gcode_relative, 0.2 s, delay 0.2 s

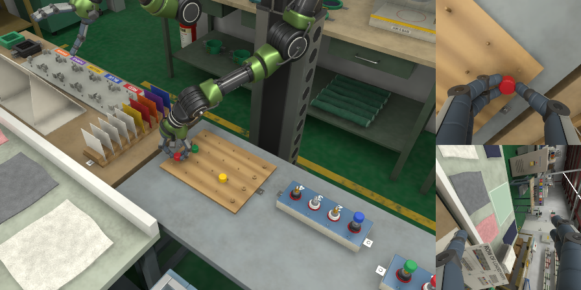R 649 -364 401, 87 -22 -44, 43 -11 90, 126, tips 0 -75 146, 12 74 147, -12 74 147. L 550 -22 28, 0 0 -100, 58 -82 0, 18, tips 0 18 145, 12 -18 146, -12 -17 147. Base. Camera 1138 626 897, -56 -45 -69, -61 79 -1

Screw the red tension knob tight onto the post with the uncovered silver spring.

T2 G91 G1 X-9.0 Y47.0 Z9.6 A-0.1 B-0.1 C3.7 S3.2
T2 M100 (index) 0.0 1.1 0.0
